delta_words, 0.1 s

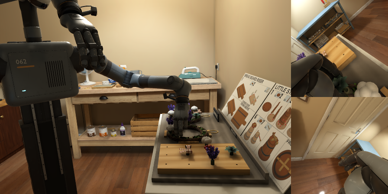R -156 20 591, 0 100 0, 57 0 -82, 96, tips 17 -13 122, 29 106 123, 6 107 125, -18 107 121. L 132 385 940, 1 100 1, 22 -1 98, 20, tips 17 -27 124, 25 -63 125, 6 -62 125, -13 -40 65. Base. Camera 449, -1 21 98, 100 7 0

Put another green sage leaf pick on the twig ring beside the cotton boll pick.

R right 0 L down 7 tipaway 0 close 3t500498500i500502499m500500500r500500499 B500500500
